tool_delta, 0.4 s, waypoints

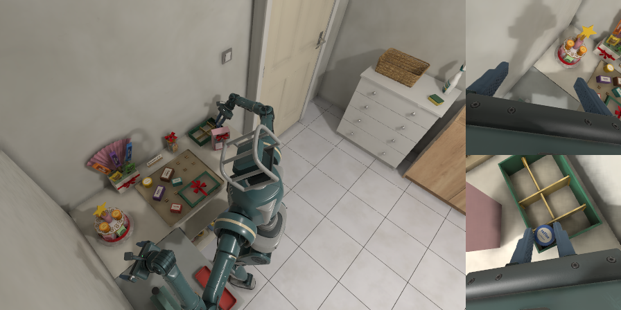R -69 1414 1343, -51 81 -29, -49 0 87, 33. L -345 1059 311, -71 67 22, 30 0 96, 110. Base. Camera 1494, 2 80 60, 100 -2 0

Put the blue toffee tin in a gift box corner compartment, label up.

R491506514509500506499 L500500500 B500500500
